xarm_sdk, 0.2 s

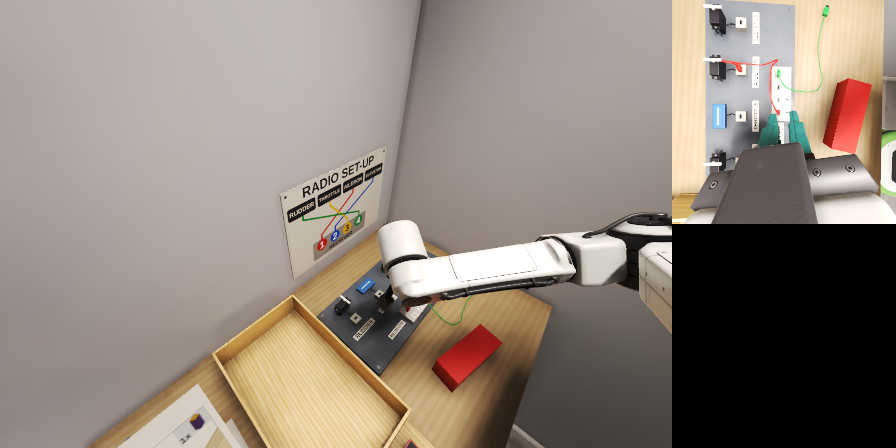R 647 -281 152, -4 -47 -88, -97 -20 14, 17. Base. Head -45 38. Camera 504 134 653, 56 -55 -61, -70 -71 0
arm.set_servo_cartesian([647.3, -281.0, 152.4, 170.7, -26.6, -74.4])
arm.set_gripper_position(153)
base.move(0.0, 0.0, 0.0)
head.move(-44.6, 37.9)

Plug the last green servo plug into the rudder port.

arm.set_servo_cartesian([638.5, -297.5, 177.3, 158.8, -20.1, -55.9])
arm.set_gripper_position(234)
base.move(0.1, -0.1, 0.0)
head.move(-44.4, 38.0)
